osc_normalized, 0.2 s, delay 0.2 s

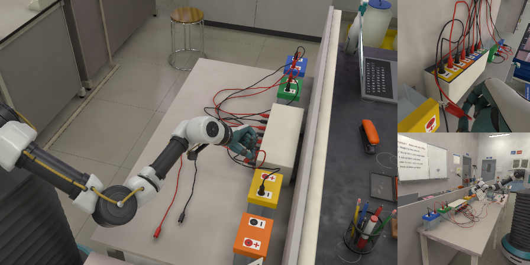R 503 -653 169, 15 -83 -53, 91 33 -25, 0, tips 17 36 106, 20 54 107, 7 45 63, -10 43 56, -22 42 51. Base. Camera -303 -917 1019, 64 37 -67, 51 -86 0

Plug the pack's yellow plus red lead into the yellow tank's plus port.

[-0.025, -0.082, 0.069, -0.103, -0.107, -0.155, 1.00, 0.000, 0.000, 0.000, 0.000, 0.000, 0.000, 0.000, 0.000, 0.000, 0.000, 0.000, 0.000, 0.000, 0.000, 0.000, 0.000, 0.000, 0.000]
